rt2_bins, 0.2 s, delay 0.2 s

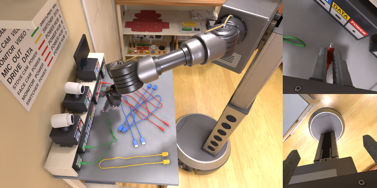R 294 -120 512, 0 0 -100, 0 -100 0, 110. L 469 564 58, 24 46 -86, 90 -45 1, 11. Base. Camera -54 916 924, 39 -50 -78, -80 -60 -1

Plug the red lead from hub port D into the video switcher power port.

0 128 128 128 128 128 128 0 119 125 127 125 129 181 255 128 128 128
